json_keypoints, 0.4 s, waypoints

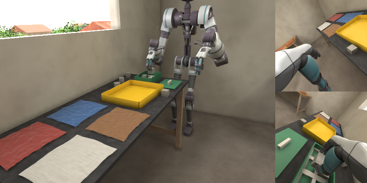R 536 -156 134, -1 0 -100, 100 6 -1, 45, tips 22 25 153, 30 91 155, 6 91 155. L 723 350 214, 0 0 -100, -100 0 0, 119, tips 21 13 152, 30 -130 154, 6 -130 154. Base. Camera 2142 700 565, -79 -50 -35, -53 85 -3
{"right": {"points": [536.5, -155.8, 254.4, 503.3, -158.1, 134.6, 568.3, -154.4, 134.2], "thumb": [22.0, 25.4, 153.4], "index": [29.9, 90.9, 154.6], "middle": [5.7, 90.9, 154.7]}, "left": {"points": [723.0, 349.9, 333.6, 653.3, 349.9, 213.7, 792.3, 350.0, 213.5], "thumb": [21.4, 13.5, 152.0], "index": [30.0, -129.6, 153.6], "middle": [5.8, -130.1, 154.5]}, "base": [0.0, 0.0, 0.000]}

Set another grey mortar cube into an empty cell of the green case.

{"right": {"points": [534.9, -151.8, 209.6, 509.6, -153.4, 89.7, 559.6, -149.6, 89.5], "thumb": [22.8, 39.1, 151.2], "index": [29.8, 82.9, 153.3], "middle": [5.9, 86.2, 153.6]}, "left": {"points": [722.7, 350.2, 334.1, 653.1, 350.1, 214.2, 792.1, 350.1, 214.1]}, "base": [-0.1, 0.0, 0.000]}
